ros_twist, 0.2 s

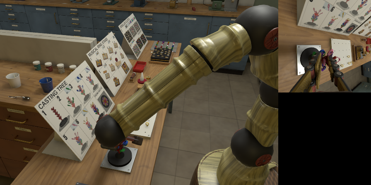R 510 37 1007, 24 -62 -74, -2 -77 64, 18. Base. Camera 281 589 1594, 19 -81 -55, -97 -23 0

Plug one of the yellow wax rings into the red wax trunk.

twist: {linear: {x: -0.008, y: 0.026, z: 0.050}, angular: {x: 0.00, y: 0.00, z: 0.00}}
gripper: {position: 0.018}
cmd_vel: {linear: {x: 0.000, y: 0.000}, angular: {z: 0.00}}
